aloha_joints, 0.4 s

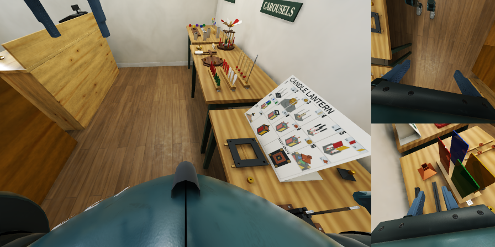R joints 58 122 -107 74 -91 87 138, -122 -712 180, -70 10 -71, 13 99 1, 43. L joints 147 34 -128 77 -47 101 -148, 462 250 493, 0 0 -100, 0 100 0, 110. Torso joints 500. Base. Head 0 49. Camera 107 0 566, 66 0 -75, 0 -100 0
[2.561, 0.600, -2.225, 1.349, -0.827, 1.762, -2.589, 1.00, 1.016, 2.130, -1.869, 1.283, -1.588, 1.512, 2.401, 0.39, 0.500, 0.000, 0.000, 0.000, 0.001, 0.848]

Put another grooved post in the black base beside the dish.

[2.561, 0.601, -2.226, 1.349, -0.827, 1.763, -2.590, 1.00, 1.196, 1.910, -2.296, 1.128, -1.469, 1.273, 2.468, 0.39, 0.500, 0.000, 0.000, 0.000, 0.001, 0.847]
